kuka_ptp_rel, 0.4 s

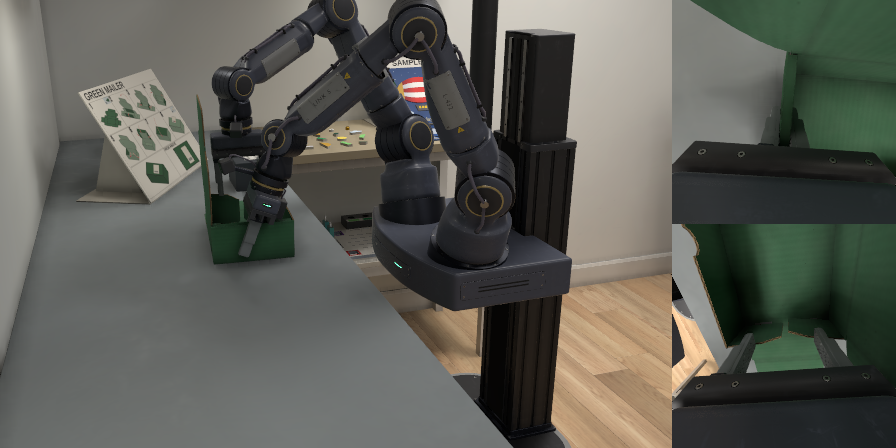R joints -20 30 -2 91 -19 67 -59, 472 -118 82, -2 0 -100, 100 -8 -2, 76. L joints -27 31 -11 107 -36 31 39, 509 102 27, 38 -3 -93, -8 -100 0, 9. Torso joints 385. Base. Camera 729 1421 530, -28 -90 -33, -95 30 -2

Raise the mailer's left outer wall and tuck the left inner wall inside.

R: GRIP(76.8)
L: PTP_REL {A1 -6.55, A2 0.22, A3 -8.11, A4 4.99, A5 -8.31, A6 -9.99, A7 9.59}
L: GRIP(8.0)
